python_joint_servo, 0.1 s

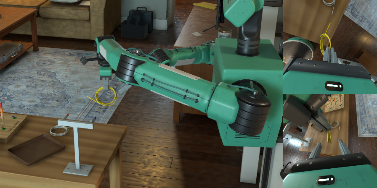R joints 6 72 -11 139 41 -57 56, 514 -318 966, 77 22 -60, 12 -97 -20, 60. L joints 101 -22 -103 51 -70 70 -103, 579 -311 979, 5 -22 -97, 11 -97 23, 3. Torso joints 596. Camera 312 1512 1781, 6 -91 -41, -100 -7 1
right.servo_j([0.097, 1.255, -0.187, 2.430, 0.721, -0.999, 0.985])
right.gripper.move(0.060)
left.servo_j([1.760, -0.388, -1.795, 0.890, -1.220, 1.224, -1.790])
left.gripper.move(0.003)
torso.move(0.596)

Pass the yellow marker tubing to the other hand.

right.servo_j([0.203, 1.177, -0.289, 2.383, 0.693, -1.060, 0.918])
left.gripper.move(0.000)
